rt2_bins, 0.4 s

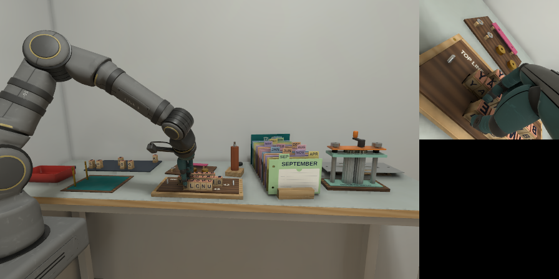R 341 -319 40, 0 0 -100, 100 -2 0, 11, tips 13 22 104, 13 56 106, 5 36 60. Base. Camera -308 -474 292, 98 12 -18, 12 -99 -2

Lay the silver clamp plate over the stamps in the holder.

0 127 128 137 128 128 128 220 128 128 128 128 128 128 128 127 129 128 128 128
